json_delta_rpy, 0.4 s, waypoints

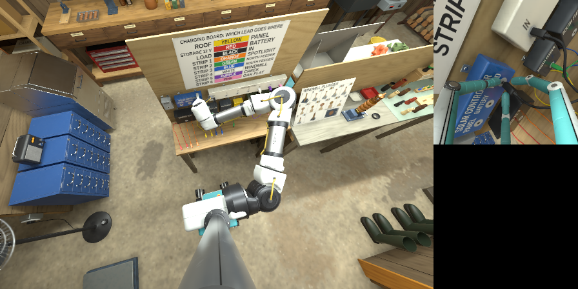R 676 -50 251, 73 -2 -68, -68 1 -73, 24, tips 0 -18 199, 16 9 200, -17 9 199. Base. Camera 37 -20 1048, 37 -9 -93, -24 -97 0

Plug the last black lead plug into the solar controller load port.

{"arm": {"position": {"x": -15.6, "y": 0.1, "z": -9.0}, "rotation": {"roll": -0.5, "pitch": -23.3, "yaw": 1.1}, "grip": 0.13, "thumb": {"thumb_x": 0.0, "thumb_y": -1.6, "thumb_z": 1.1}, "index": {"index_x": -3.8, "index_y": -2.1, "index_z": -1.0}, "middle": {"middle_x": 2.6, "middle_y": -1.6, "middle_z": 0.0}}}
